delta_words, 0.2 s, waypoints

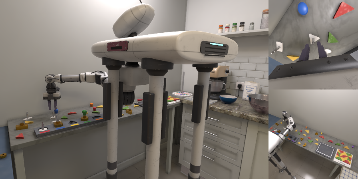R -605 383 1180, 0 100 -1, 98 0 18, 27. Base. Camera 1320, 0 19 98, 100 -2 0

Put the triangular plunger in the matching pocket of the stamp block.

R down 5 B500500500
